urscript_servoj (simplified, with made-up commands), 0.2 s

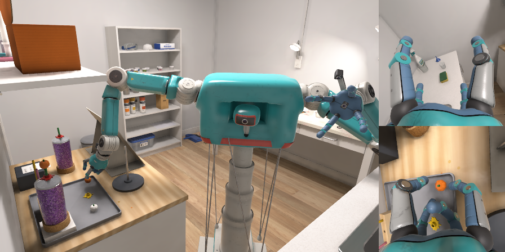R joints 55 102 -115 105 49 -49 -36, 193 -710 53, -10 -54 -83, 13 82 -55, 11, tips 0 -42 123, 26 0 124, 0 -17 79, -27 0 123. L joints 41 51 -8 132 -130 56 -41, 492 177 489, 79 -61 -7, -55 -76 34, 126, tips 0 73 123, 73 0 123, 0 -73 123, -73 0 123. Torso joints 469. Base. Camera 1153 -107 674, -93 -13 -34, -14 99 1
right: servoj([0.9599, 1.7823, -2.0007, 1.8292, 0.8521, -0.8591, -0.6279])
right: rq_move(233)
right: set_thumb([0.000, -0.042, 0.123])
right: set_index([0.026, 0.000, 0.124])
right: set_middle([0.000, -0.017, 0.079])
right: set_ring([-0.027, 0.000, 0.123])
left: servoj([0.7148, 0.8873, -0.1362, 2.3115, -2.2748, 0.9815, -0.7104])
left: rq_move(0)
left: set_thumb([0.000, 0.073, 0.123])
left: set_index([0.073, 0.000, 0.123])
left: set_middle([0.000, -0.073, 0.123])
left: set_ring([-0.073, 0.000, 0.123])
set_torso([0.469])
set_base([0.000, 0.000, 0.0000])

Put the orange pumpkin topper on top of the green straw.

right: servoj([0.9721, 1.7390, -2.0520, 1.7619, 0.8584, -0.8082, -0.6210])
right: set_index([0.026, 0.000, 0.123])
left: servoj([0.7114, 0.8862, -0.1373, 2.3118, -2.2770, 0.9793, -0.7116])
set_torso([0.470])
set_base([0.000, 0.000, -0.0003])
